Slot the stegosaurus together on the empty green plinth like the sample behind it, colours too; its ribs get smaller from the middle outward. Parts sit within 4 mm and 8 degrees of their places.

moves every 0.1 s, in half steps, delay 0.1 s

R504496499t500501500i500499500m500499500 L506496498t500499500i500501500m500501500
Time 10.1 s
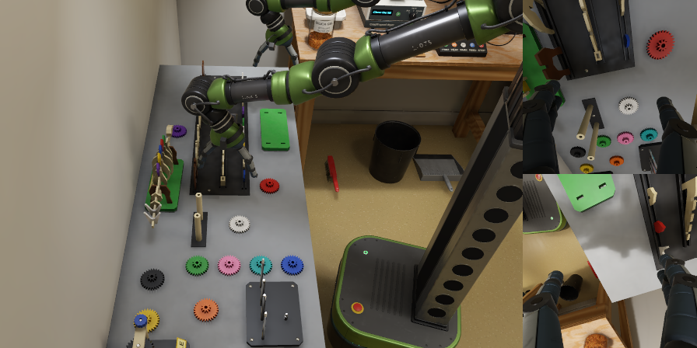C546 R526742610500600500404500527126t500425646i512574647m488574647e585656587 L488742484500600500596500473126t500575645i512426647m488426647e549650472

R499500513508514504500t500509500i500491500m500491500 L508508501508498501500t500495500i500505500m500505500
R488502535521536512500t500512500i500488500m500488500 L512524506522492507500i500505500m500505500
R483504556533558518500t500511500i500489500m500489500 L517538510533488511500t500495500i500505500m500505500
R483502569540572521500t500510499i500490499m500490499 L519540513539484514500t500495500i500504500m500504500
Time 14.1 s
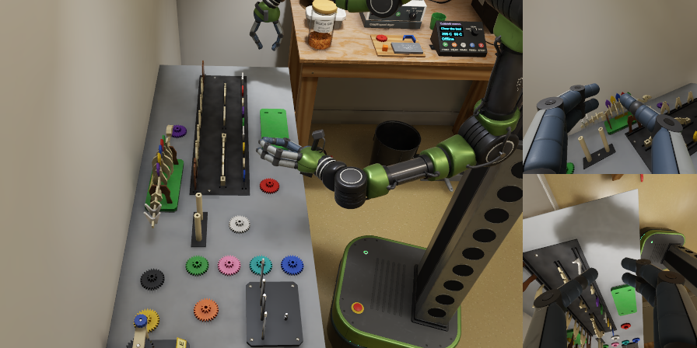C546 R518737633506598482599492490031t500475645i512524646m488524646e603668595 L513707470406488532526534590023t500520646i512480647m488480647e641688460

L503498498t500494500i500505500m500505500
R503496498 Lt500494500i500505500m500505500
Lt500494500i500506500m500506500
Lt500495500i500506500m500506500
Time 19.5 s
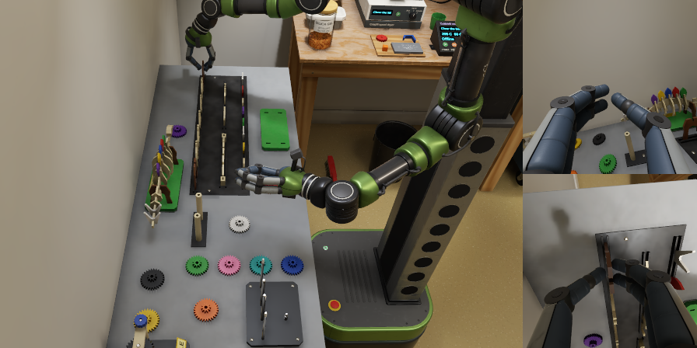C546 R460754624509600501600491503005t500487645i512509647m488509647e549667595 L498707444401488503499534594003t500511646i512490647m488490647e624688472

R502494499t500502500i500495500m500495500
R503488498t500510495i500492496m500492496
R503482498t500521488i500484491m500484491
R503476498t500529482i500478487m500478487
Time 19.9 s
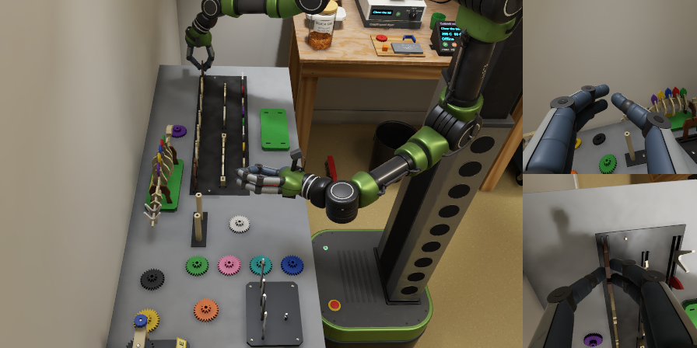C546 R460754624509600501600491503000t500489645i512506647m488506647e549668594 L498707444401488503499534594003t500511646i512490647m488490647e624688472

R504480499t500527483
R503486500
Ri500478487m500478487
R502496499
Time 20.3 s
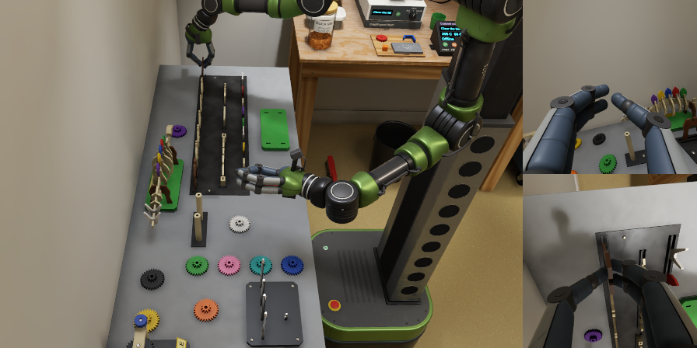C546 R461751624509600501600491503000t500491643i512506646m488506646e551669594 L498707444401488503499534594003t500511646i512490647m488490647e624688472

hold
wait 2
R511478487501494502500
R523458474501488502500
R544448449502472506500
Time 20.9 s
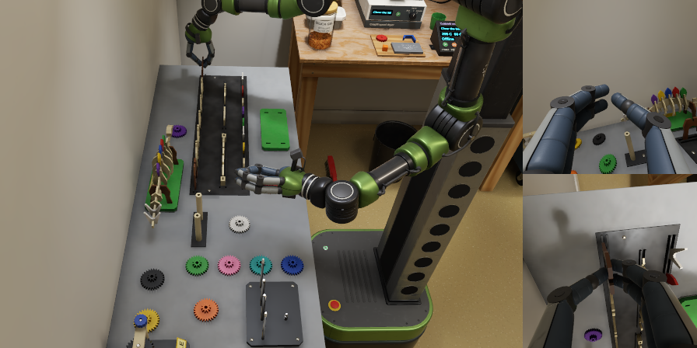C546 R461749623509600501600491504000t500491643i512506646m488506646e553671592 L498707444401488503499534594003t500511646i512490647m488490647e624688472

R567450425501458509500
R583456406503446510500
R589460397503442510500
R591468393501440512500t500525485i500477487m500477487
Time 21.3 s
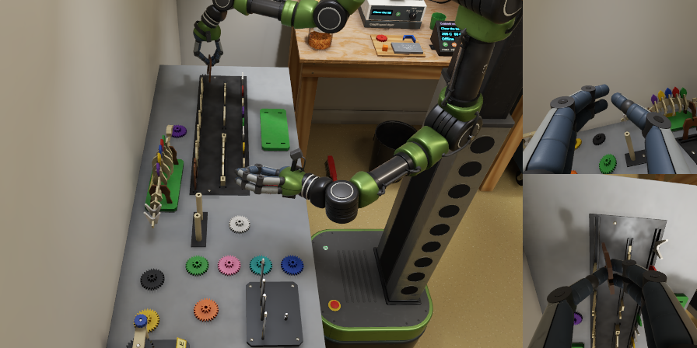C546 R473741609502600504595497531000t500491643i512506646m488506646e570682584 L498707444401488503498534594003t500511646i512490647m488490647e624688472

R593476392499438513500
R593486392497438512500
R593490392497436512500
R593496392497438512500
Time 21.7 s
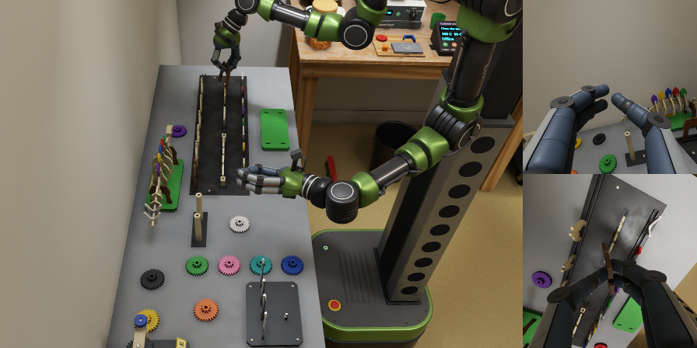C546 R486738594494600504581502558000t500491643i512506646m488506646e588688577 L498707444401488503499534594003t500511646i512490647m488490647e624688472

R594500391494436512500
R594504391493438510500
R593508392493438510500
R592516395493438510500
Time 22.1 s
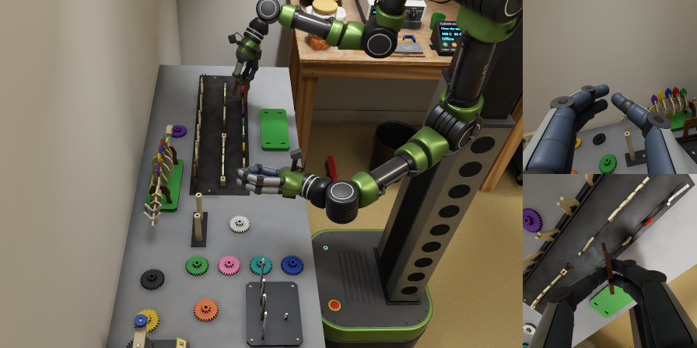C546 R503738574486599497551509585000t500491643i512506646m488506646e604690573 L498707443401488503498534594003t500511646i512490647m488490647e624688472

R591522396490438510500
R589526397489440508500
R585528402487442507500
R576532414489448505500
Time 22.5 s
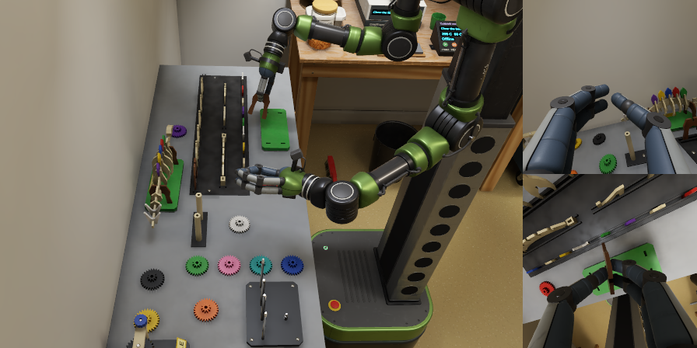C546 R516741559484598488522515596000t500491643i512506646m488506646e615689571 L498707443401488503499534594003t500511646i512490647m488490647e624688472

R565536429491456504500
R544542451494472502500
R525544473497484502500
R510534490
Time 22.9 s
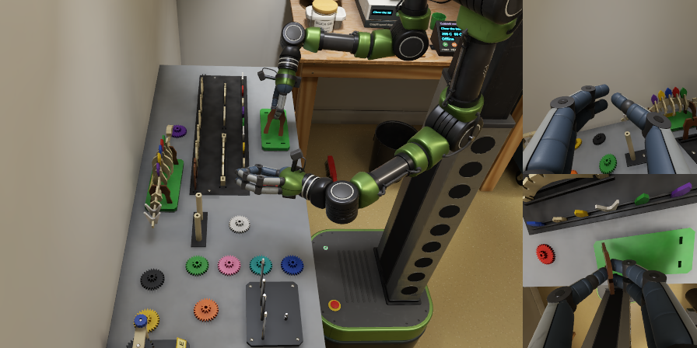C546 R525747547485597481499520598000t500491643i512506646m488506646e619689572 L498707443401488503499534594003t500511646i512490647m488490647e624688472

hold
R503506500
hold
hold
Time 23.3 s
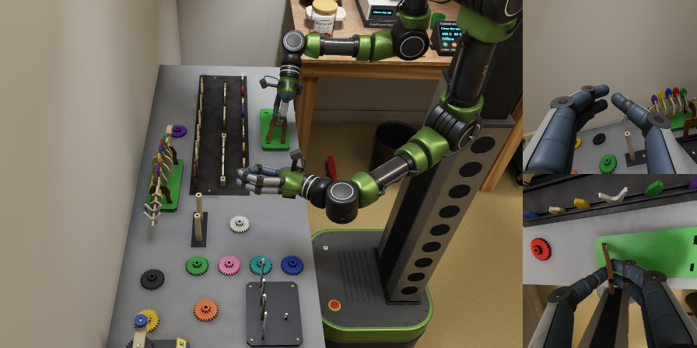C546 R526751546485597480497520598000t500491643i512506646m488506646e619689572 L498707443401488503499534594003t500511646i512490647m488490647e624688472

R503502500499500498500
R503504500t500524486
R504504502
R505504504
R505502507
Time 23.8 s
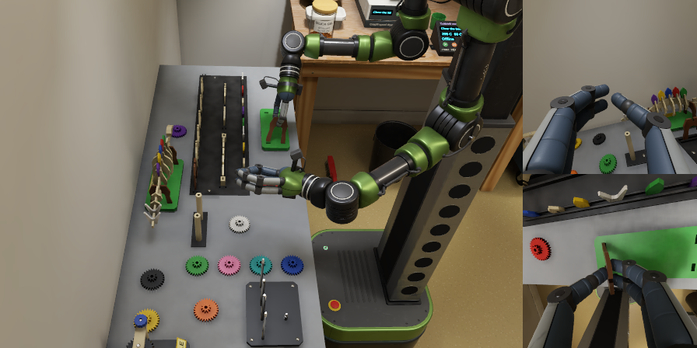C546 R526752547486597479497520598000t500491643i512506646m488506646e619689572 L498707443401488503499534594003t500511646i512490647m488490647e624688472

R506502508
R506500508
R506500508
R501500502505496497500
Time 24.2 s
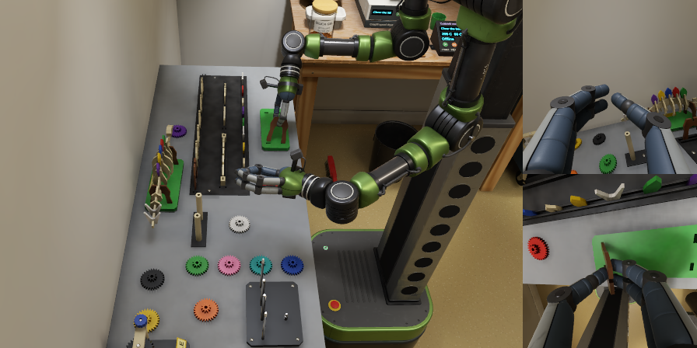C546 R527752548486597479498521598000t500491643i512506646m488506646e620689571 L498707443401488503499534594003t500511646i512490647m488490647e624688472

R495500493512494489500
R489500488518492484500
R487500485523494481500
R487500485523496481500
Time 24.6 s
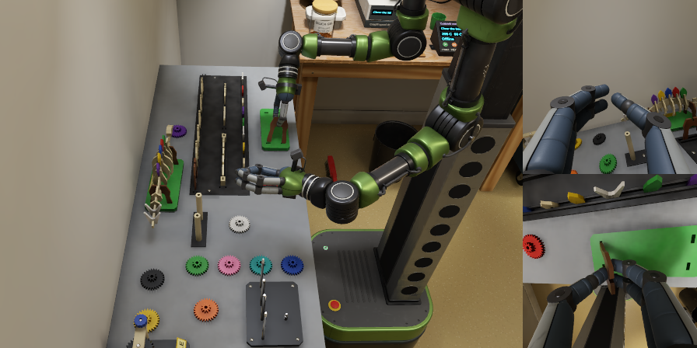C546 R526752547492599486495514599000t500491643i512506646m488506646e614689572 L498707443401488503499534594003t500511646i512490647m488490647e624688472

R488500484523500484500
R494500485522504489500
R500500486521506495500
R501500484522506499500
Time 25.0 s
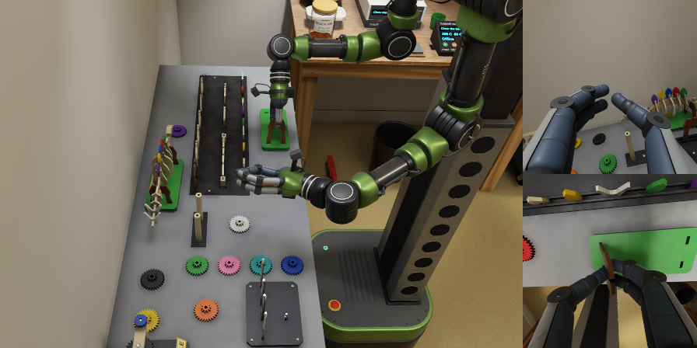C546 R524752545501600499496501600000t500491643i512506646m488506646e609690573 L498707443401488503499534594003t500511646i512490647m488490647e624688472

R502500482522502504500
R502502482521500502500t500524487i500476486m500476486
R503504483517498503500
R502506489
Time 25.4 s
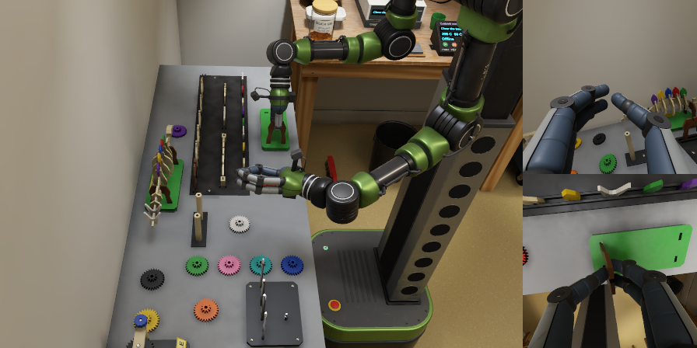C546 R524752542500599511498489599000t500491643i512506646m488506646e607690573 L499707443401488503498534594003t500511646i512490647m488490647e624688472

hold
hold
hold
hold
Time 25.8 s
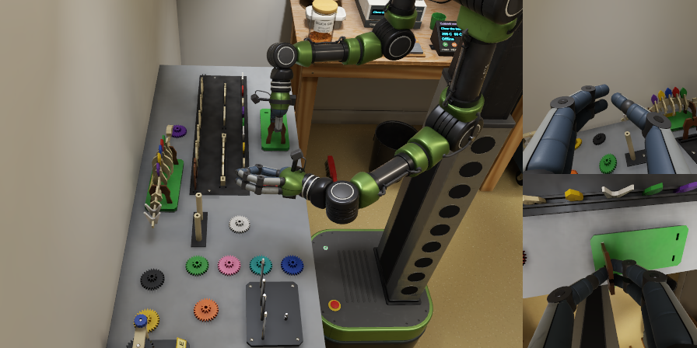C546 R524752541499599514497486599000t500491643i512506646m488506646e607690573 L498707443401488503499534594003t500511646i512490647m488490647e624688472

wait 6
R503502500
R503500500
R501496502
R501494502
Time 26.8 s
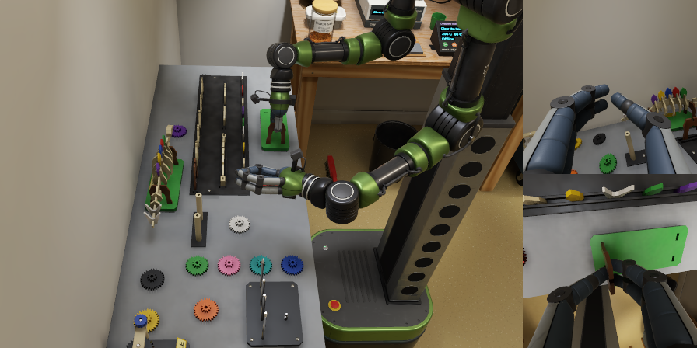C546 R524752541500599514497486599000t500491644i512506646m488506646e607690573 L498707443401488503499534594003t500511646i512490647m488490647e624688472

R501492502
R503490505494500502500
R513492525463502514500
R520496542435504526500
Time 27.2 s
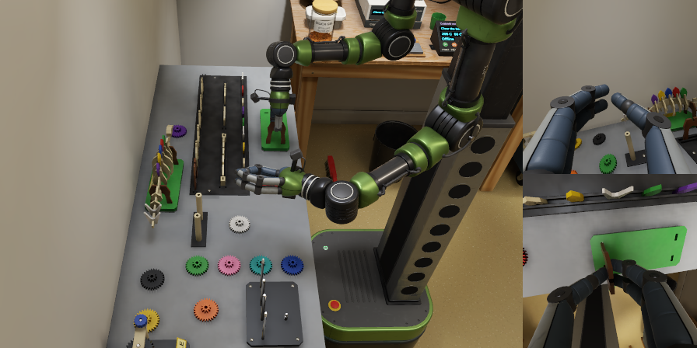C546 R524751542498600509497491600000t500491644i512506646m488506646e609690573 L498707443401488503499534594003t500511646i512490647m488490647e624688472

R519500540440504526500
R510500525464504518500
hold
hold
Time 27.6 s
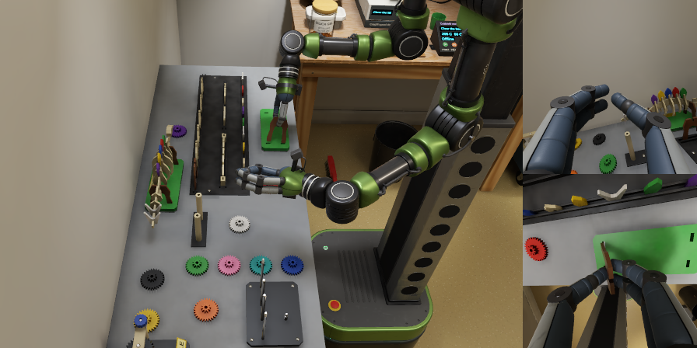C546 R526751546487598482499518598000t500491644i512506646m488506646e619689572 L499706444401488503498534594003t500511646i512490647m488490647e624688472

hold
hold
R503500500
Rt500523487m500476485
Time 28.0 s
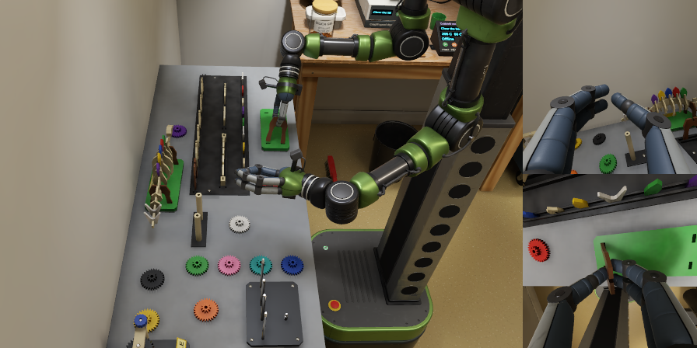C546 R526751546487598482499518598000t500491644i512506646m488506646e619689572 L498707443401488503499534594003t500511646i512490647m488490647e624688472

hold
hold
R501500502
hold
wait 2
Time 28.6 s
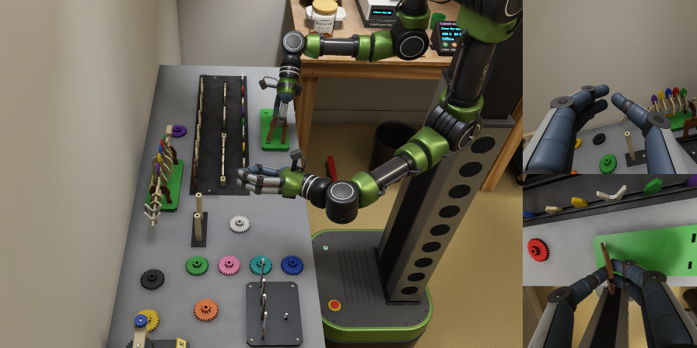C546 R526751546487598483499518598000t500491644i512506646m488506646e619689572 L498707443401488503499534594003t500511646i512490647m488490647e624688472

R503502500500500503500
R503504500499500506500
R504504502
R505502504
R506502505
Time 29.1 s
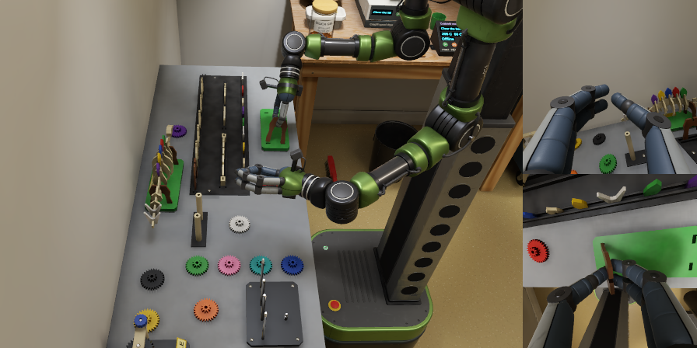C546 R526752546485597482499518598000t500491644i512506646m488506646e620689572 L498707443401488503499534594003t500511646i512490647m488490647e624688472

R506502508
R506502508501498502500
R505500507
R501500502507496495500
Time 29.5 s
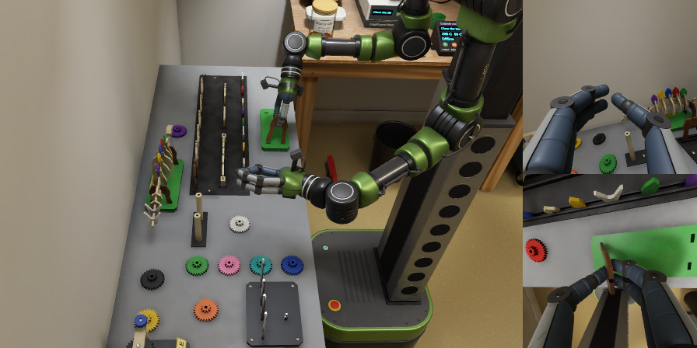C546 R527752548484597482498518598000t500491644i512506646m488506646e621689572 L498707443401488503499534594003t500511646i512490647m488490647e624688472

R495500493512494489500
R489500488520492483500
R487500485523492481500t500523488i500475485
R487500485523496481500
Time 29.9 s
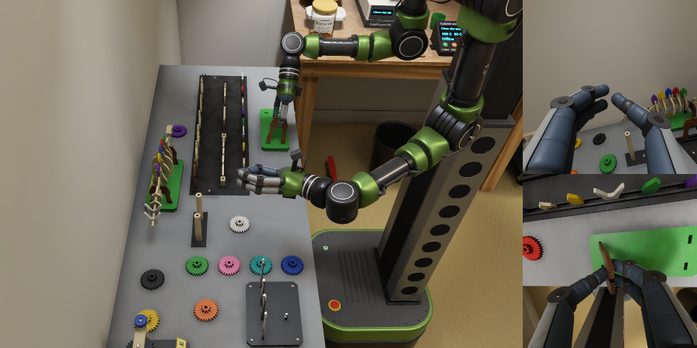C546 R526752547491599489496511599000t500491644i512506646m488506646e615689573 L498707443401488503499534594003t500511646i512490647m488490647e624688472

R490500485523500484500
R494500485522504489500
R500500486523508494500
R501500484522506499500
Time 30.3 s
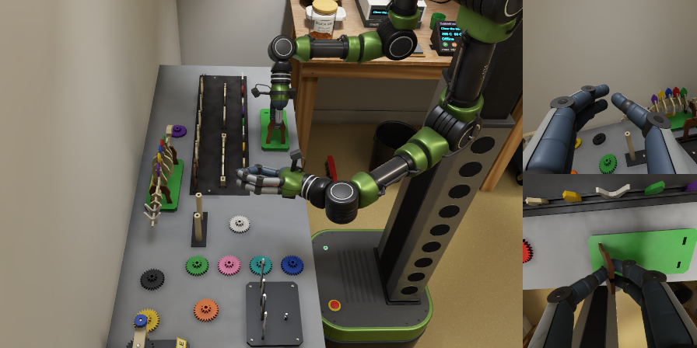C546 R524752544500600503497497600000t500491644i512506646m488506646e609690573 L498707443401488503499534594003t500511646i512490647m488490647e624688472

R503500483524504503500
R502502482520500503500
R503504483516498501500
R502504489510498500500
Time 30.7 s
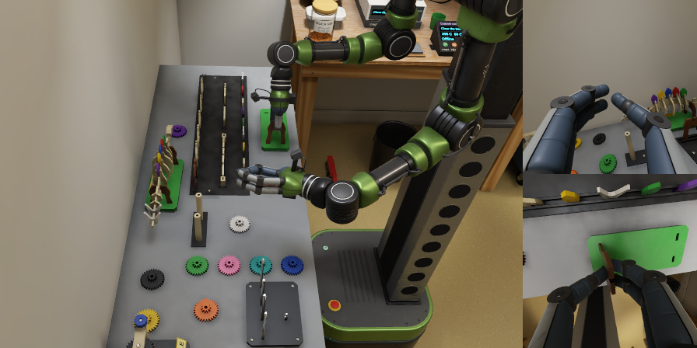C546 R524752542499599514498486599000t500491644i512506646m488506646e608690573 L498707443401488503499534594003t500511646i512490647m488490647e624688472

hold
hold
hold
hold
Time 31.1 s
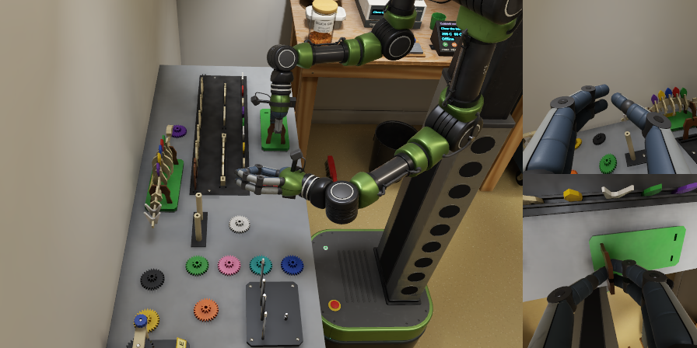C546 R524753541499598518498482598000t500491644i512506646m488506646e607690573 L498707443401488503499534594003t500511646i512490647m488490647e624688472

R503504500
R503508500
R503510500501498502500
R503510500503498500500
R503510500
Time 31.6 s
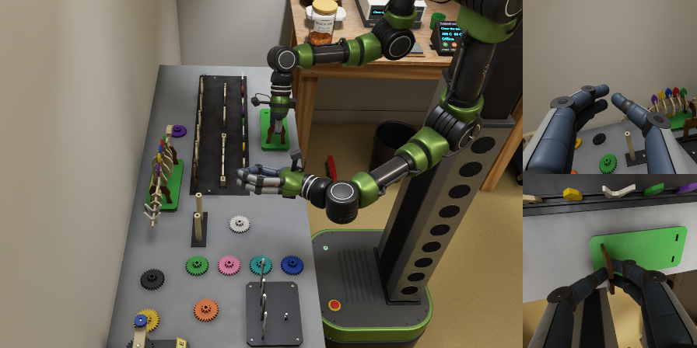C546 R524754541498598518497482598000t500491644i512506646m488506646e607690573 L498707443401488503499534594003t500511646i512490647m488490647e624688472

R503510500
R503508500
hold
hold
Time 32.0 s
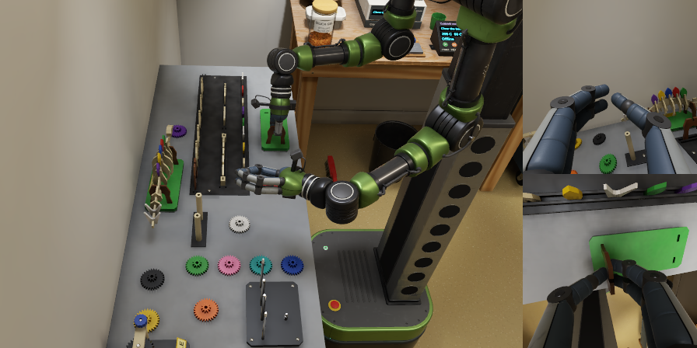C546 R524755540498598519497481598000t500491644i512506646m488506646e607690573 L498707443401488503499534594003t500511646i512490647m488490647e624688472

R503502500t500517492i500481489m500481490
R503500500t500506498i500493497m500493497
R503498500t500499500i500501500m500501500
Rt500498500i500502500m500502500
R501492502t500497500i500503500m500503500
R501484502t500497500i500503500m500503500
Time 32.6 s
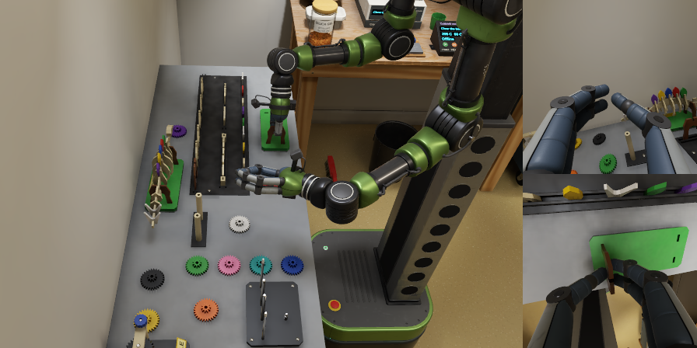C546 R524755540498598519497481598003t500488644i512509646m488508646e607690573 L498707443401488503499534594003t500511646i512490647m488490647e624688472

R503468500
R503456500i500504500m500504500
R502456499t500499501i500504500m500504500
R501464502t500499501
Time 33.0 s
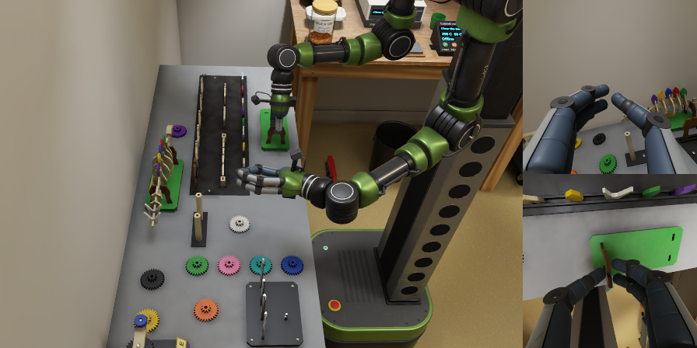C546 R524750540498598519497481598009t500486644i512512646m488512646e607690573 L498707443401488503499534594003t500511646i512490647m488490647e624688472

R501478502t500499501
hold
Rt500499500m500501500
hold
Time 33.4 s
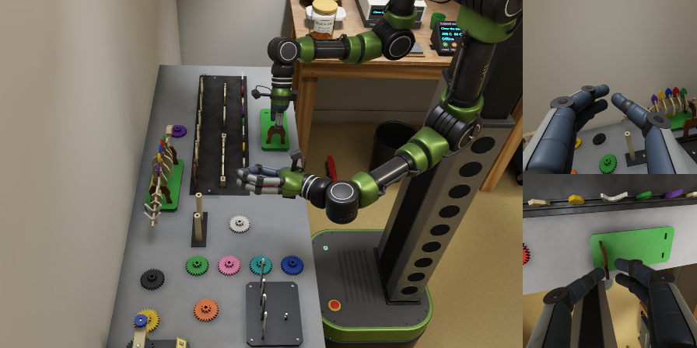C546 R524746540499598519497481598013t500484645i512514646m488515646e607690573 L498707443401488503499534594003t500511646i512490647m488490647e624688472

hold
R493482493500476500500t500491500i500509500m500509500
R481468484499450498500
R467464474499422498500i500508500
R459472470500406500500
